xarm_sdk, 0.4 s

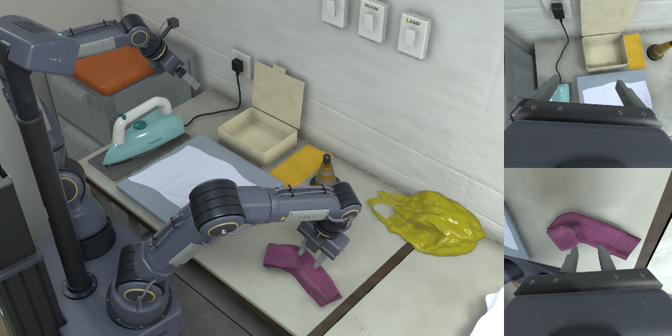R 422 -370 838, -10 30 -95, 19 -93 -31, 37. L 487 241 1035, 58 -5 -82, -8 -100 0, 110. Base. Camera -329 -1147 2008, 46 62 -64, 79 -62 -3
right.set_servo_cartesian([422.0, -369.9, 838.2, -161.8, 2.2, 12.2])
right.set_gripper_position(285)
left.set_servo_cartesian([486.6, 241.4, 1034.9, 179.7, -35.3, -4.4])
left.set_gripper_position(848)
base.move(0.0, 0.0, 0.0)

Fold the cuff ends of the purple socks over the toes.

right.set_servo_cartesian([418.7, -431.5, 826.8, -173.6, 0.5, -4.3])
right.set_gripper_position(323)
left.set_servo_cartesian([486.7, 241.3, 1035.0, 179.7, -35.3, -4.3])
base.move(-0.2, 0.1, 0.0)
